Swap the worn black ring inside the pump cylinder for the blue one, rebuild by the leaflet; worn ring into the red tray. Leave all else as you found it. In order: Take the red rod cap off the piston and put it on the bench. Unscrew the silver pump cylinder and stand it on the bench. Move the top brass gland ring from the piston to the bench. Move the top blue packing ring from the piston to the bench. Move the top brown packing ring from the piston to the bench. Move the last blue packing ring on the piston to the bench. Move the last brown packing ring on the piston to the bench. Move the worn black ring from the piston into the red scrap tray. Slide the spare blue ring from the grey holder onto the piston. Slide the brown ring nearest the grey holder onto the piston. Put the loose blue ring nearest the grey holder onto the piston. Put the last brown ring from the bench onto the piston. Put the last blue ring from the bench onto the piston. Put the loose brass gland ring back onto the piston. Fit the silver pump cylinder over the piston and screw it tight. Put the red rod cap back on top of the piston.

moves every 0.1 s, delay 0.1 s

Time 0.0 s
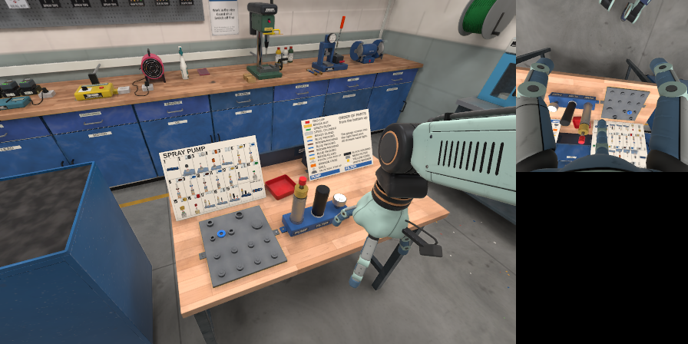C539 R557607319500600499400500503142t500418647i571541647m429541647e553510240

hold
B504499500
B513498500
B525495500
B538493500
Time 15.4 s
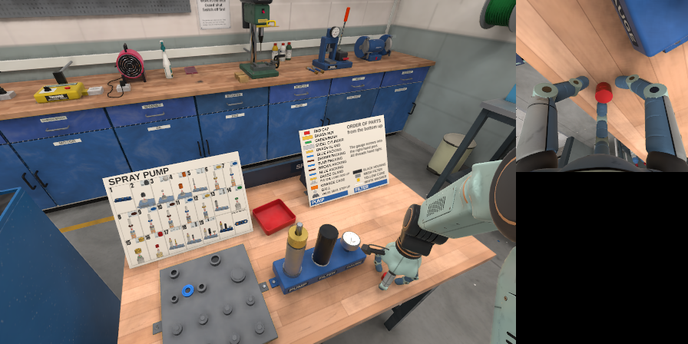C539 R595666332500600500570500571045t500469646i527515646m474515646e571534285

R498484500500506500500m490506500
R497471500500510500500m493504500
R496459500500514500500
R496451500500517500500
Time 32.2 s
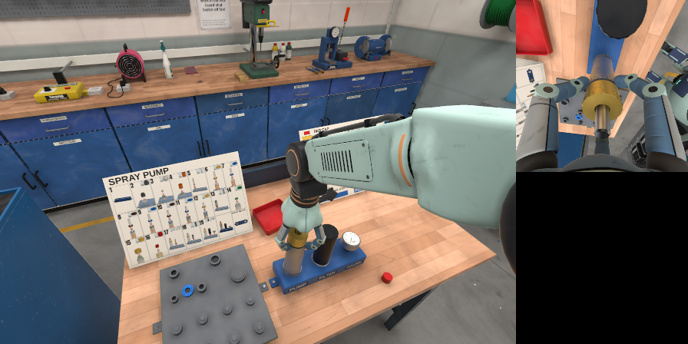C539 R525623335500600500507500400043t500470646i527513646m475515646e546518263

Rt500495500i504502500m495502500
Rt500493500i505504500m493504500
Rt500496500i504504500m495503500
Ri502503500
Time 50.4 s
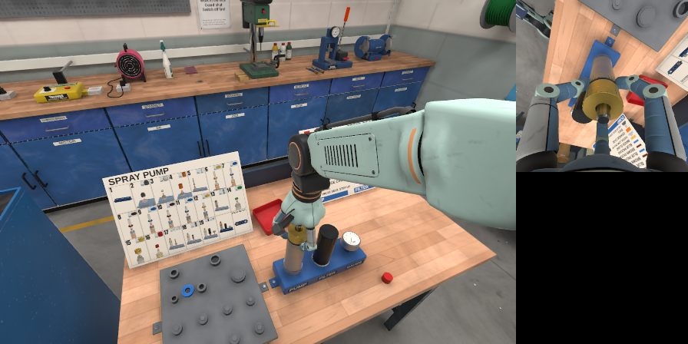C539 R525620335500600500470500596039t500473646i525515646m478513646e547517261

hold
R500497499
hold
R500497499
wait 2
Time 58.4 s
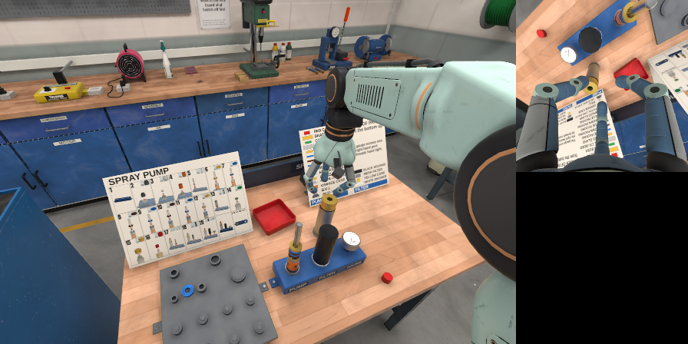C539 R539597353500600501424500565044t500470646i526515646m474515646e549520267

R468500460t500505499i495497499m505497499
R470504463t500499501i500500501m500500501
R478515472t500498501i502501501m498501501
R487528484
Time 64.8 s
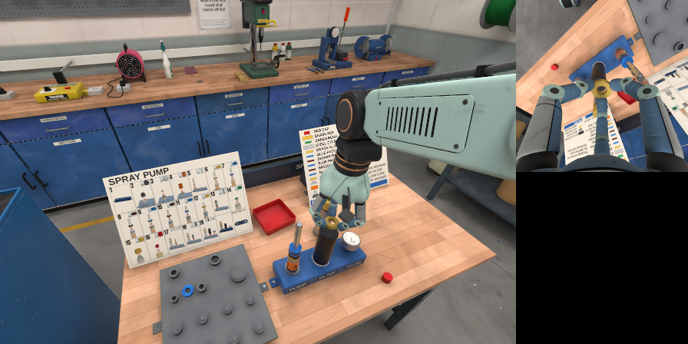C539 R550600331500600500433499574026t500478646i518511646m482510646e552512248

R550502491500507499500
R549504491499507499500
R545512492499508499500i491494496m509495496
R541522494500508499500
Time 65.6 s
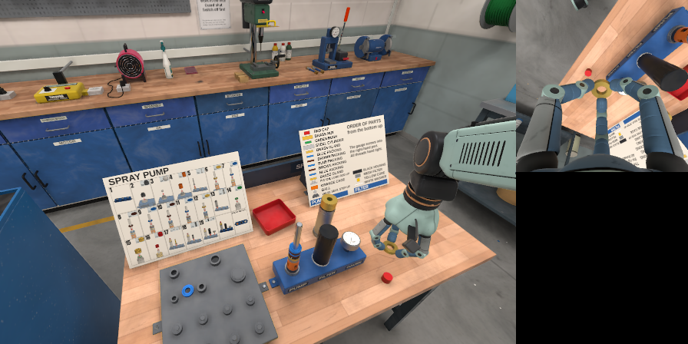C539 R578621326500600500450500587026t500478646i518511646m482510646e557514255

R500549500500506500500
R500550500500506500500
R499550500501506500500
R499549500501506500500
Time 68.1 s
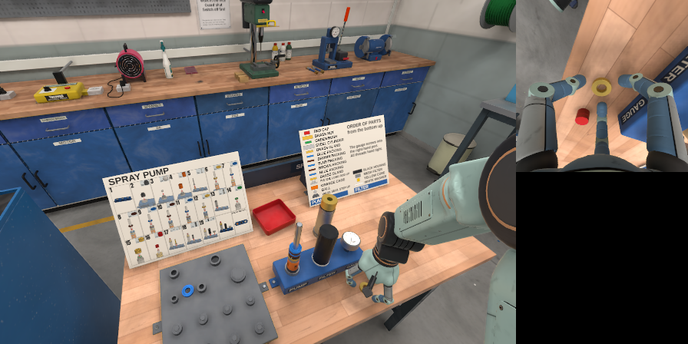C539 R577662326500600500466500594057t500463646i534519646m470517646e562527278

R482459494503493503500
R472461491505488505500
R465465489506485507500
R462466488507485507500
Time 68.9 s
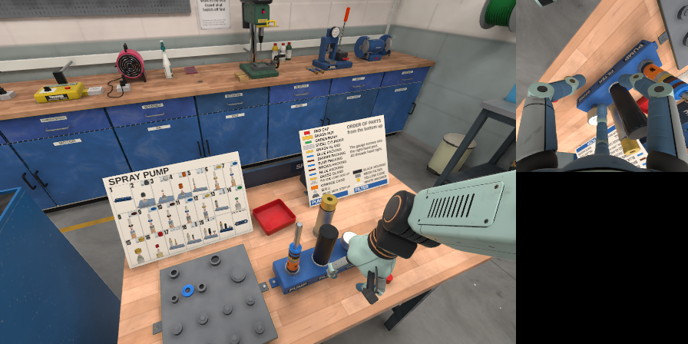C539 R551631319482597516437476574055t500464646i531518646m469518646e553511243

R462479506509489507500
R463492520508493507500
R468505531507496507500
R474514533505498506500
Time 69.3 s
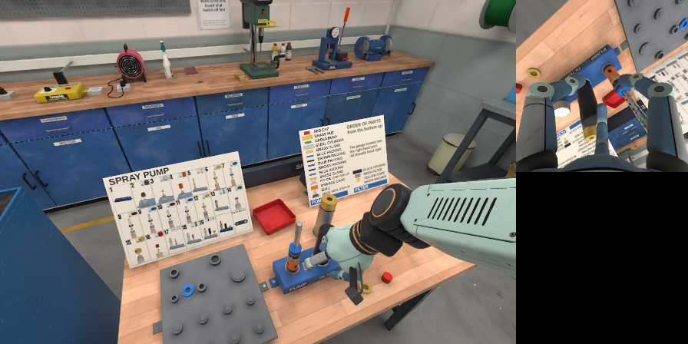C539 R534624324471592525430461560055t500464646i531518646m469518646e553511243

R482518526504500505500
R491517514
R497513505
R499507501
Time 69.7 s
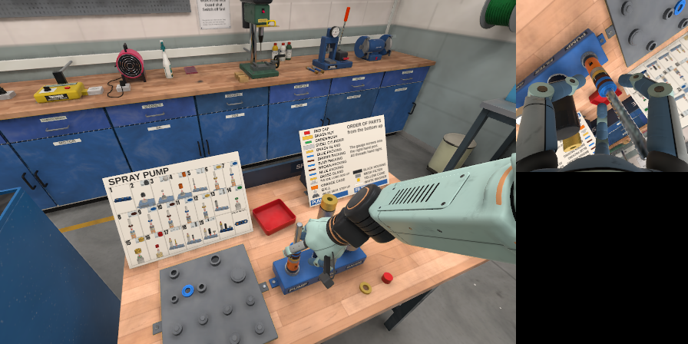C539 R528631333466589529432455558055t500464646i531518646m469518646e552514253

hold
R500501500
hold
hold
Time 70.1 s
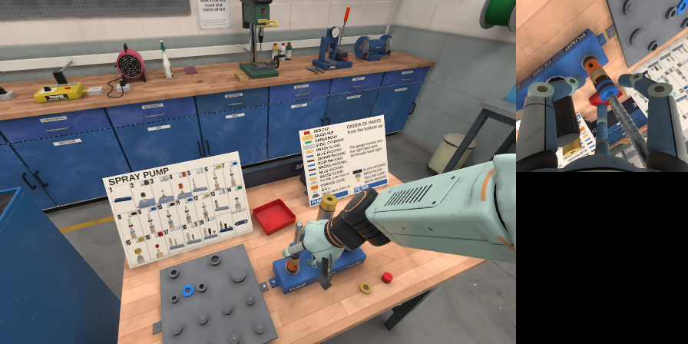C539 R528632333466589530432455558055t500464646i531518646m469518646e552514253

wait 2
Rt500505500i496498500m505497500
R501500500t500511500i491495500m510494500
Rt500511500i491495500m510494500
Rt500506500i491495500m504498500
Rt500504500i497498500m504498500
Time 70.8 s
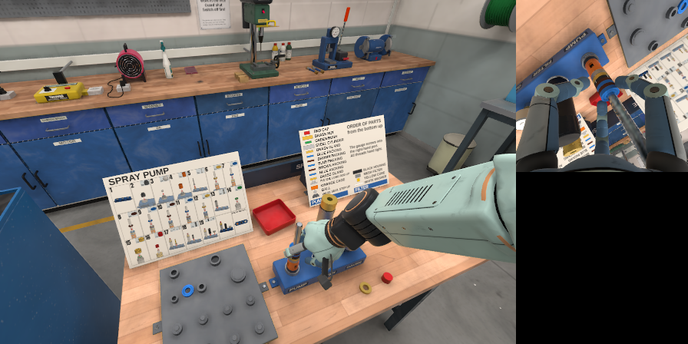C539 R528632333466589530432455558036t500474646i524514646m478513646e552514253

Rt500501500m502499499
Rt500503499i495497498m507496498
Rt500504498i493496497m508495497
Rt500505498i491496497m509495497
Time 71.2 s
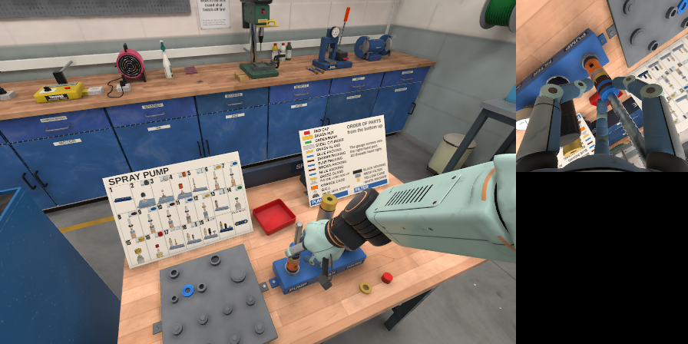C539 R528632333466589530432455558030t500479645i523512646m479510646e552514253

Rt500504499
Rm508497497
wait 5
R499501500
R499501501
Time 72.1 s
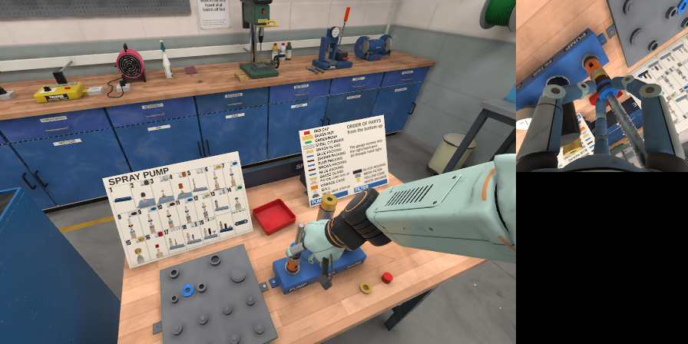C539 R528632333466589530432455558028t500482644i522511646m480509646e552514253

hold
hold
R499500500
hold
R499501501
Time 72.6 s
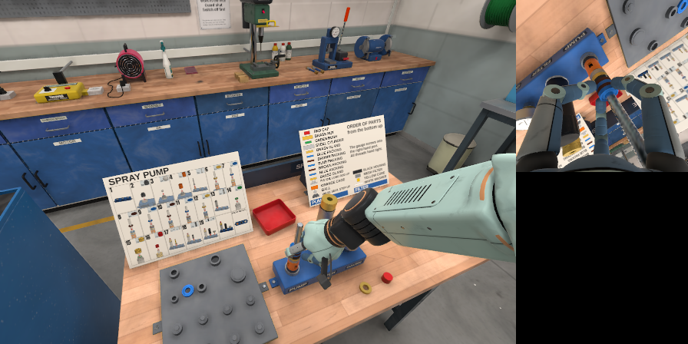C539 R527632333466589530432455558027t500482644i522511646m479509646e552514254

R500500501
R500498500
R500497500
R500497500i492498497
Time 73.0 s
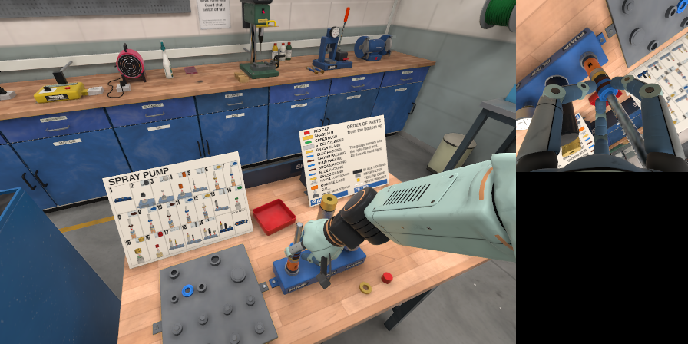C539 R527631333466589529432455558027t500482644i522510646m479509646e552514253

R500496500
R500496500
hold
hold
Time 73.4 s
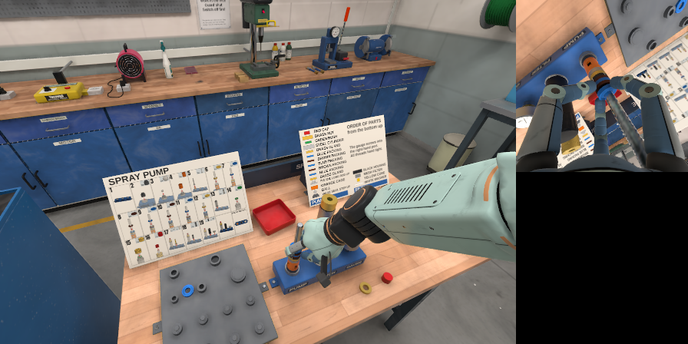C539 R527630333466589529432455558027t500482644i522509646m479508646e552514253

hold
R500497500
R500495500
R500495500
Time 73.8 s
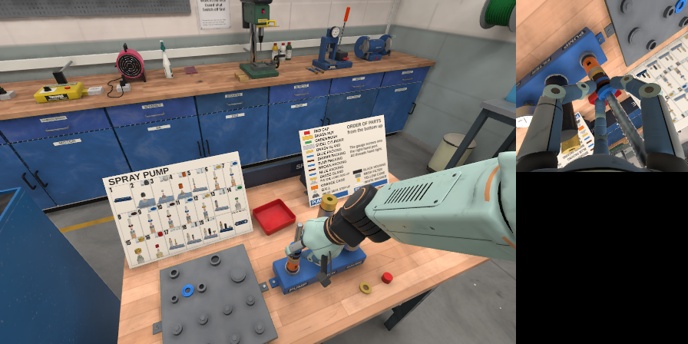C539 R527630333466589529432455558027t500482644i522509646m479508646e552513252

R500495501
R500495501
R500496500
R500496499
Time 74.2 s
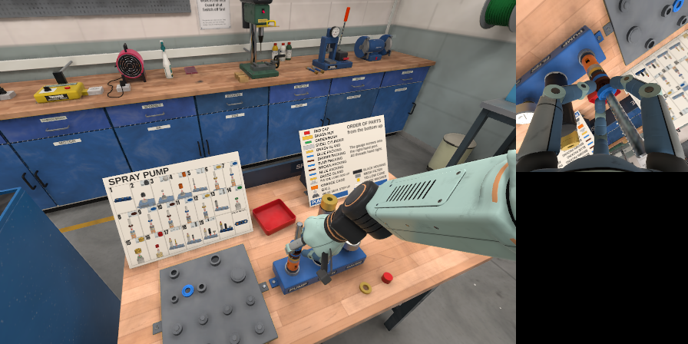C539 R527628334466589529432455558027t500482644i522509646m479508646e552513251

R500496499
R500497500
hold
hold
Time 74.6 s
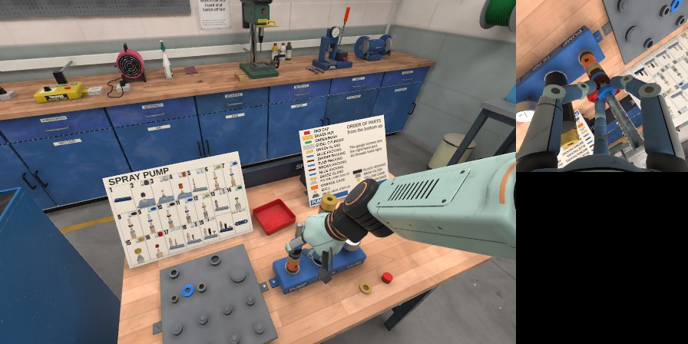C539 R527627334466589529432455558027t500482644i522509646m479508646e552513250

hold
R500497500
R500495500
R500494500
R500495499
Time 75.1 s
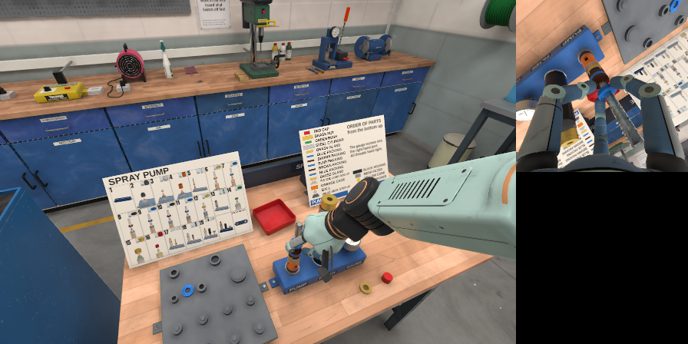C539 R527625334466589529432455558027t500482644i522509646m479508646e552513249

R500495499
R500494500
R500494500
R500495500
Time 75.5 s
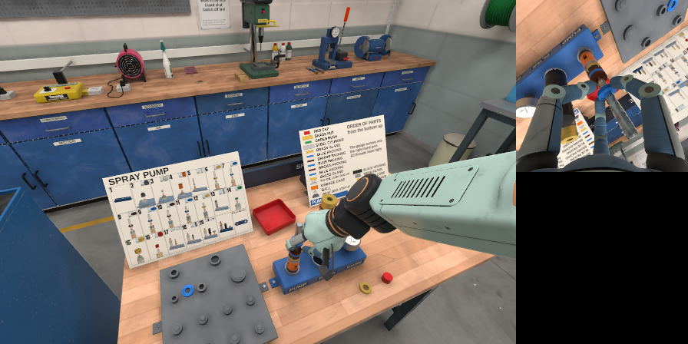C539 R527623333466589529432455558027t500482644i522509646m479508646e552512248

R500495500
R500494500
R500494500
R500495500
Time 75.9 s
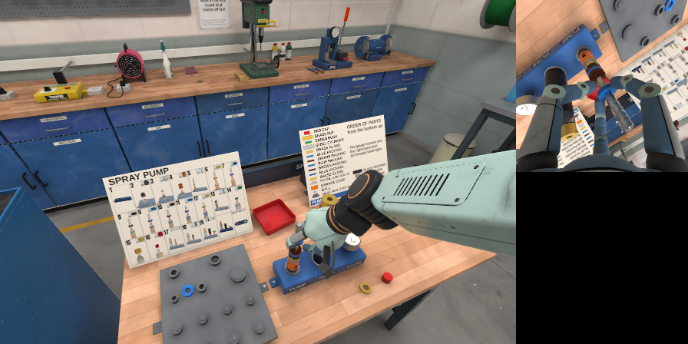C539 R527621334466589529432455558027t500482644i522509646m479508646e552512247

R500495500
R501495500
R501496499
hold
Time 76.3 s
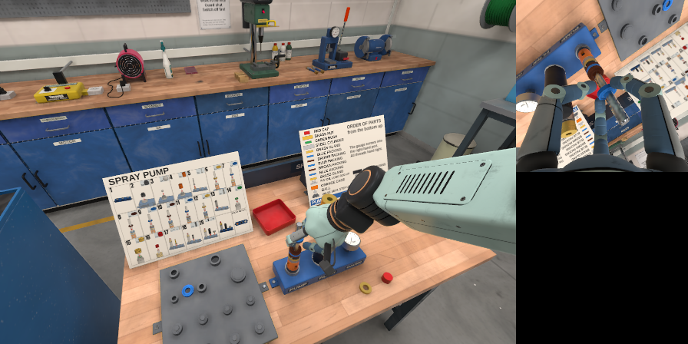C539 R527619334466589529432455558027t500482644i522509646m479508646e553512245

hold
R500500500
hold
R500498500
R500496500
R500496500
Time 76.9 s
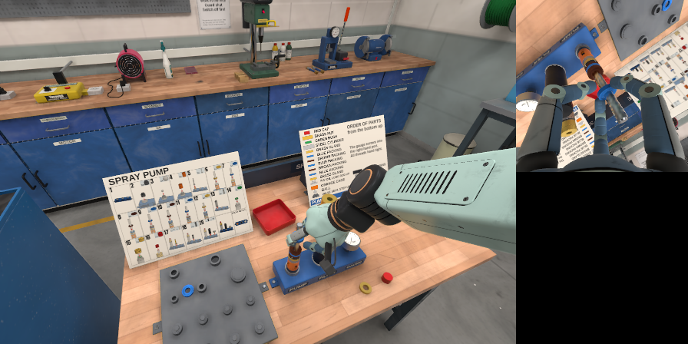C539 R527619333466589529432455558027t500482644i522509646m479508646e553512245

R500496500
R500495500
R500495500
R500496500
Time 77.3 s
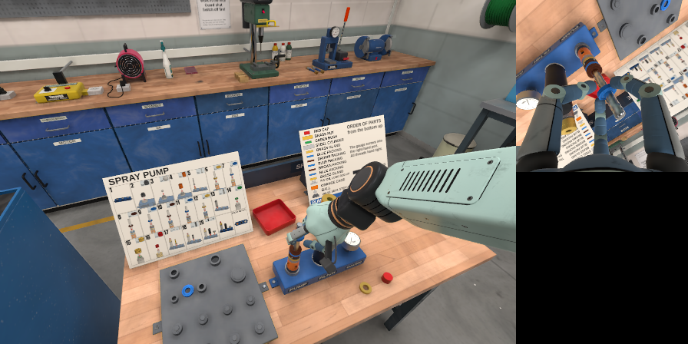C539 R527617334466589529432455558027t500482644i522509646m479508646e553511244

R500496500
R500495500
R500495500
R500495500
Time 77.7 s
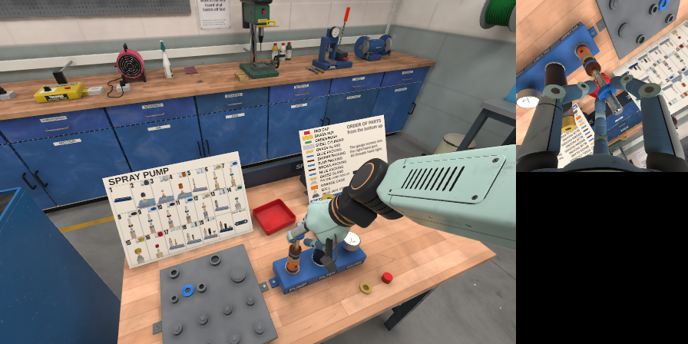C539 R527616334466589529432455558027t500482644i522509646m479508646e553511243

R500496500
R500496499
R500496499
R500495500
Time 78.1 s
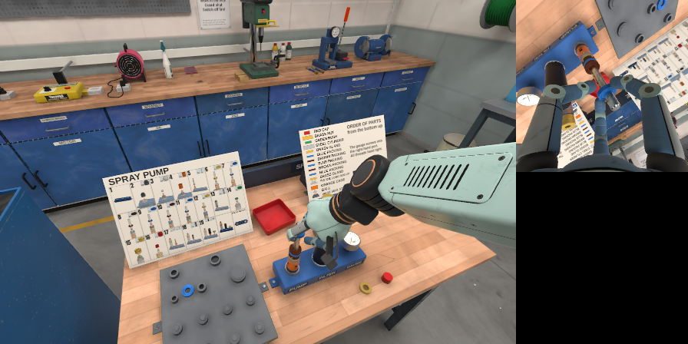C539 R527614333466589529432455558027t500482644i522509646m479508646e553511242

R500495500
R501496500
R501496500
R500496500
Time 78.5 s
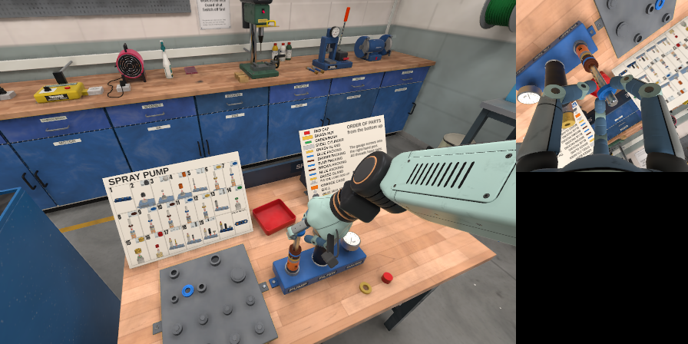C539 R527613334466589529432455558027t500482644i522509646m479508646e553511241

R500496500
R500495499
R500495499
R500495500
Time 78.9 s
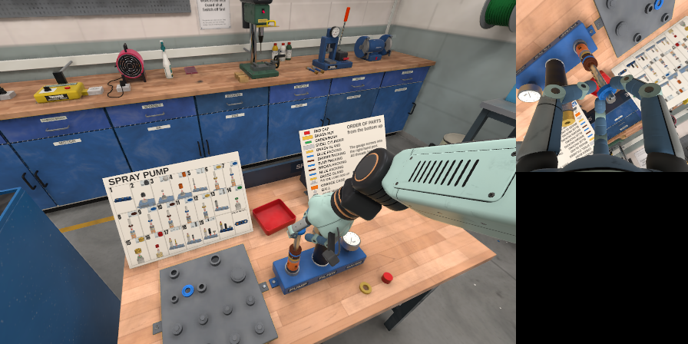C539 R527611333466589529432455558027t500482644i522509646m479508646e553511240

R500496500
R500496500
R500495500
R500495500
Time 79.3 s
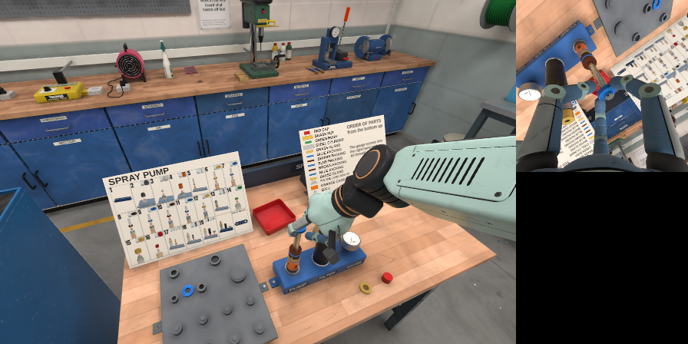C539 R527609334466589529432455558027t500482644i522509646m479508646e553510240

R500496500
R500496500
R500496499
R500496499
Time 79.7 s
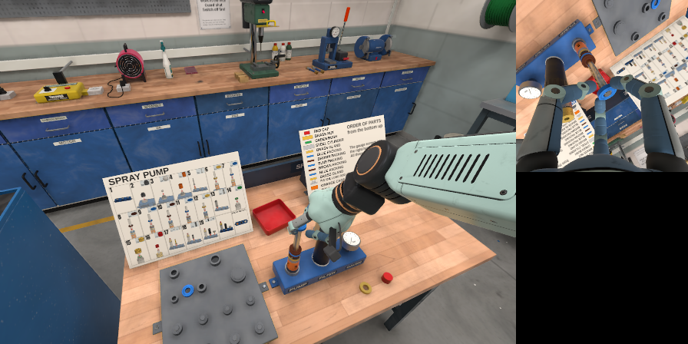C539 R527608334466589529432455558027t500482644i522509646m479508646e553510239

R500496500
R500495500
R500495500
R500496500
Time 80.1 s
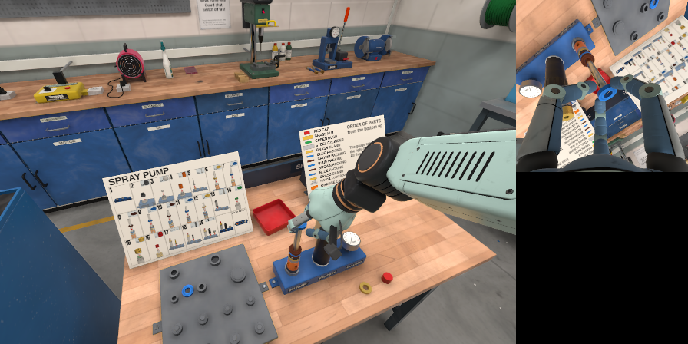C539 R527606333466589529432455558027t500482644i522509645m479508646e553510238

R500497500
hold
hold
hold
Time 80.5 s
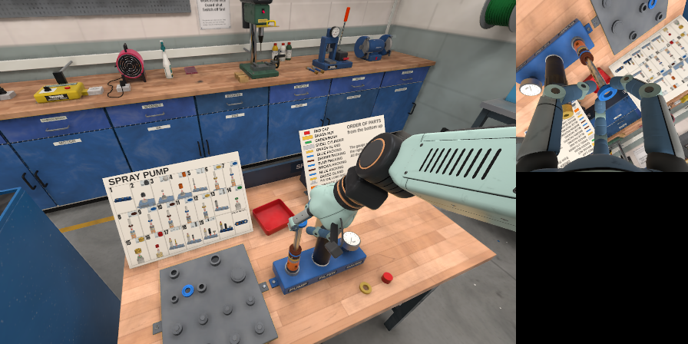C539 R527605333466589529432455558027t500482644i522509645m479508646e553510238

R502495499
R506491498499501500500
R517494494497503499500
R528499490495505498500
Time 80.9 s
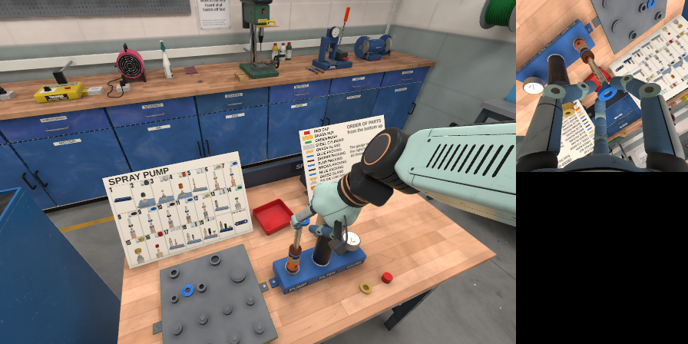C539 R531602332467590528433456560027t500482644i522509645m479508646e553510236

R538501486493507497500
R545502483492508495500
R547504482491509495500
R547508483491510495500
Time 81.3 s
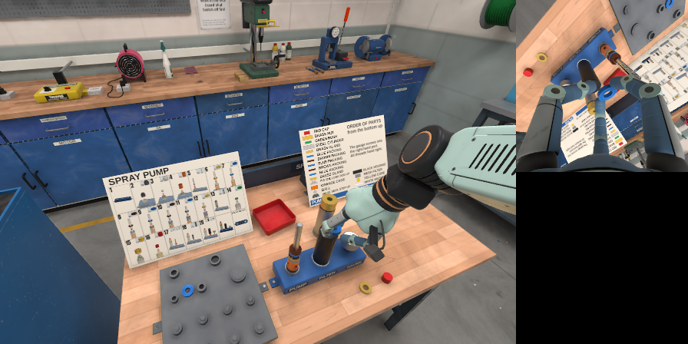C539 R552604324475595520440469574027t500482644i522509645m479508646e552509233

R542519486491510494500
R534532488491510493500
R522543493492510494500
R510549497494509494500
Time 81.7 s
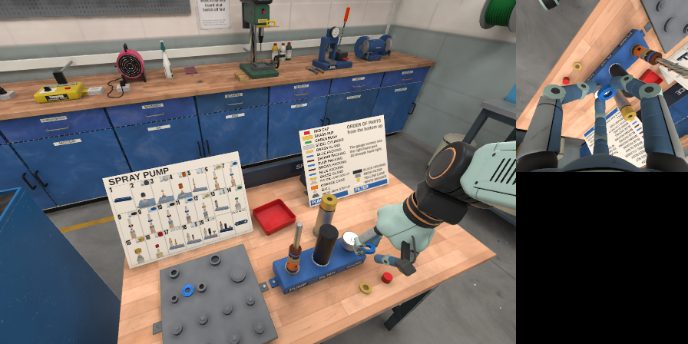C539 R564616319485598512449481584027t500482644i522509645m479508646e553510240

R503551499495507495500
R500552500495506496500
R499551501496506496500
R499551501497507495500
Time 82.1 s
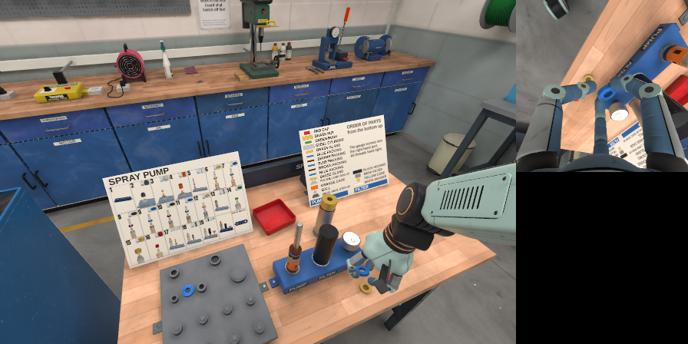C539 R565639319492600506457491590027t500482644i522509645m479508646e556515256

R499551500496507495500
R499548500496506496500
R499539500498505497500
R500528500499503498500
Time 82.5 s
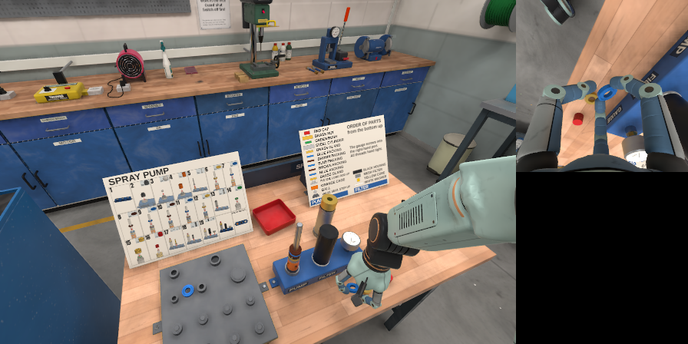C539 R565661319499600501466499594027t500482644i522509645m479508646e558523273

R500518500499502499500
R500511500
R500505500
hold
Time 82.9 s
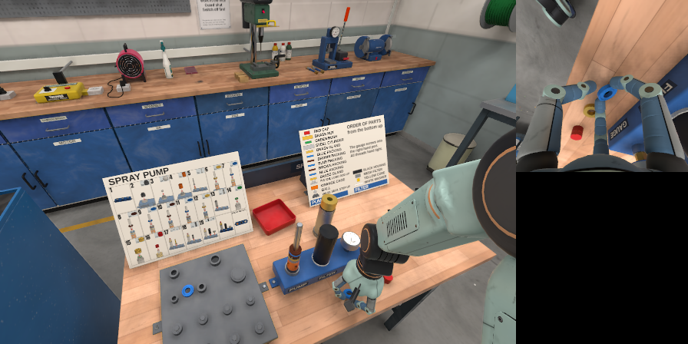C539 R565665319500600500467500594027t500482644i522509645m479508646e558526278

R500500500
hold
hold
Rt500497501i496501499m505501499
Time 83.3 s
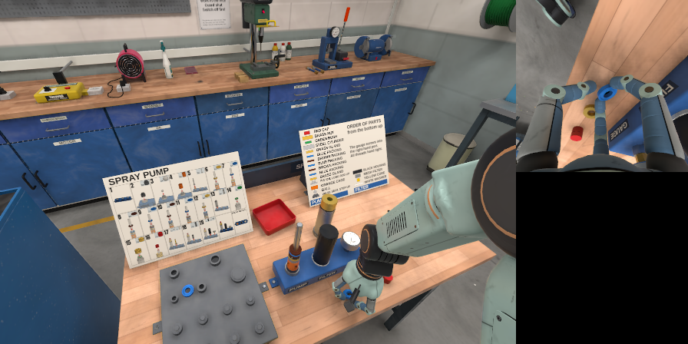C539 R565665319500600500467500594027t500482644i522509645m479508646e558526278

Rt500491502i501504500m498505500
Rt500487502i505507501m493507501
Ri505506501m493507501
Ri505505501m494505501
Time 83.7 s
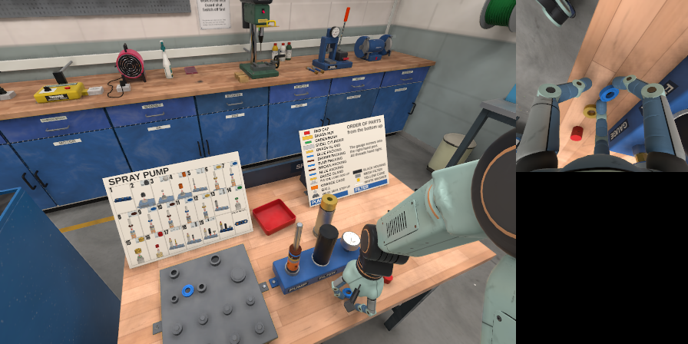C539 R565665319500600500467500594043t500470646i526515646m475514647e558526278

Ri502502500m497502500
Rt500499500m499501500
R500499500
R500493500
R499484500500499500500
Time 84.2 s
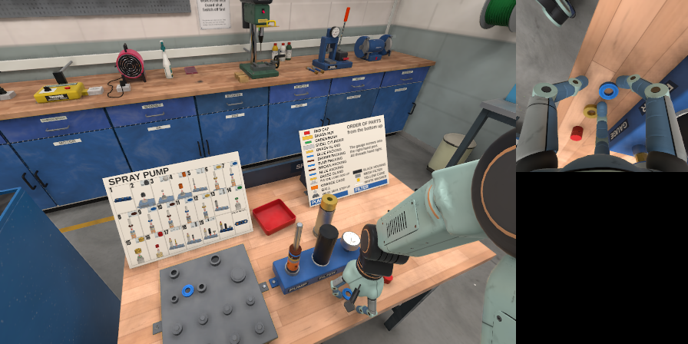C539 R565665319500600500467500594048t500468646i528516646m472516647e558526277

R496471499501497501500
R491462498503495502500
R484461497505491504500
R479464496506487506500
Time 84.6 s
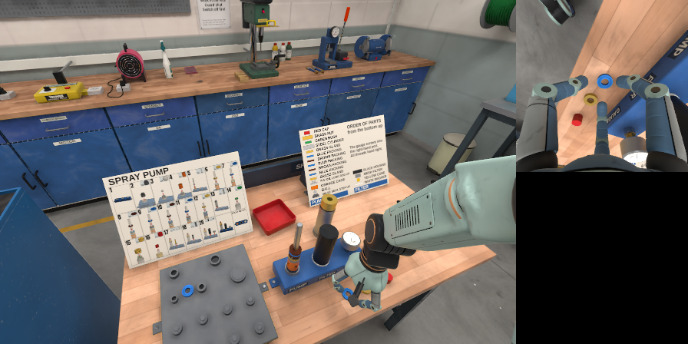C539 R562651319497600503461496592048t500468646i528516646m472516647e556518263

R477467496507485507500
R476469496507485507500
R475470495508485506500
R475470496508485506500
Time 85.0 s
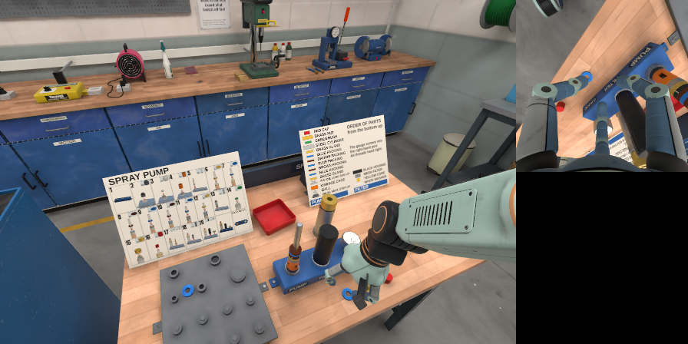C539 R550635317485598514441480578048t500468646i528516646m472516647e553512247

R474472500509486506500
R472476507510487506500
R470487518509491507500
R470499529508495507500
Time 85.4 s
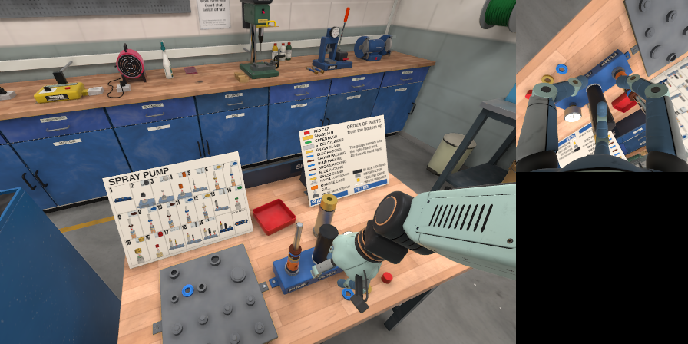C539 R539625319475594522430466563048t500468646i528516646m472516647e553510240

R474510533506498506500
R479517529504499505500
R487518518503500504500
R495515508
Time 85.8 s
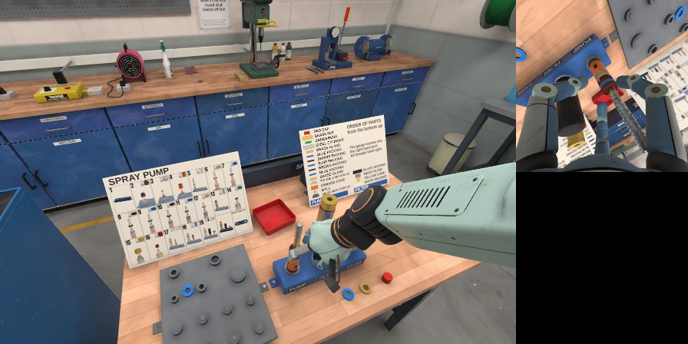C539 R528630331466590528431456558048t500468646i528516646m472516647e552514252

R499510502
hold
R500501501
hold
